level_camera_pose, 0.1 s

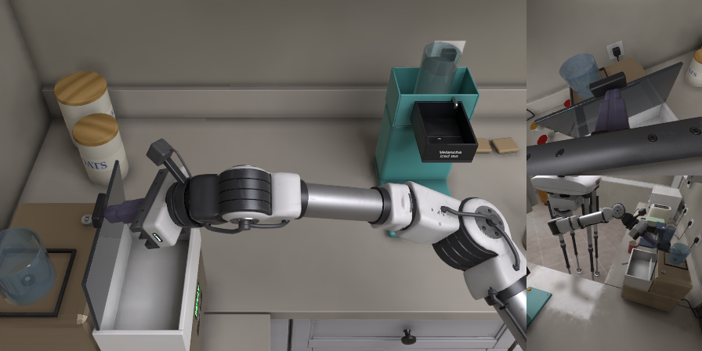R -225 613 492, -88 43 21, 23 0 97, 0. Camera 993, -1 73 68, 100 1 0
R444653373412543521523500597000

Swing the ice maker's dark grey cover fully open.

R444654373412543521523500597000
